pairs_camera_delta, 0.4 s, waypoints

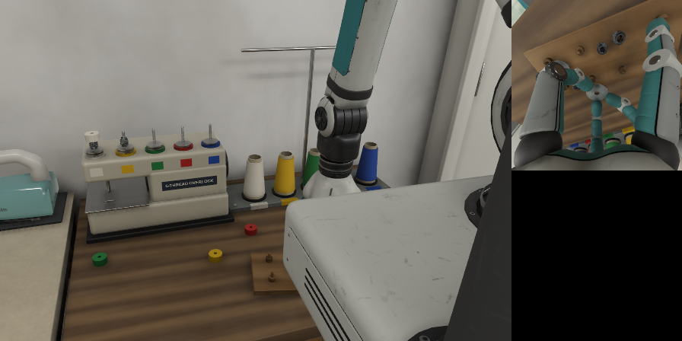R 138 135 801, -2 90 44, -36 -42 83, 28, tips 0 -22 132, 98 -32 141, 13 18 132, -13 18 133, -99 -32 141. Base. Camera 524, 2 -90 -44

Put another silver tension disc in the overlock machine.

position x=-78 y=-68 z=-1 rotation rx=-0.1 ry=+0.0 rz=+0.0 grip=-15 thumb thumb_x=+0 thumb_y=+4 thumb_z=-3 index index_x=-7 index_y=+3 index_z=+4 middle middle_x=-2 middle_y=-4 middle_z=-3 ring ring_x=+2 ring_y=-3 ring_z=-2 little little_x=+5 little_y=+1 little_z=+3 | base forward=+0 left=+0 turn_left=+0.0
